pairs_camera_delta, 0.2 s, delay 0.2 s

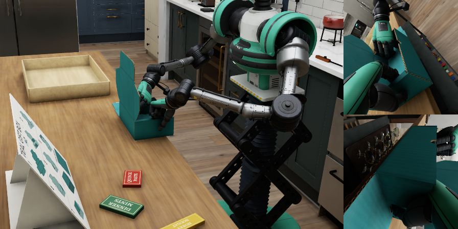R -168 -9 1773, -75 67 1, 33 38 -86, 0, tips 16 40 124, 22 52 126, 5 51 124, -12 50 120, -27 50 109. L -44 45 1596, -30 88 38, 39 47 -79, 4, tips 16 -42 123, 23 -60 125, 7 -61 125, -10 -42 53, -22 -41 52. Base. Camera 1552, 2 -92 -39

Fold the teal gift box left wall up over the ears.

R: position x=+7 y=+3 z=+4 rotation rx=-0.3 ry=+0.2 rz=+0.9 thumb thumb_x=+3 thumb_y=+32 thumb_z=-16 index index_x=-3 index_y=-20 index_z=-9 middle middle_x=+0 middle_y=-6 middle_z=-3 ring ring_x=+0 ring_y=-2 ring_z=-1 little little_x=+0 little_y=+0 little_z=+0 | L: position x=+2 y=+1 z=+2 rotation rx=-0.6 ry=+2.3 rz=-1.0 grip=-4 thumb thumb_x=+4 thumb_y=-28 thumb_z=-15 index index_x=-2 index_y=+13 index_z=-5 middle middle_x=-2 middle_y=+16 middle_z=-8 ring ring_x=-1 ring_y=-1 ring_z=+3 little little_x=+0 little_y=-1 little_z=-1 | base forward=+0 left=+0 turn_left=+0.0
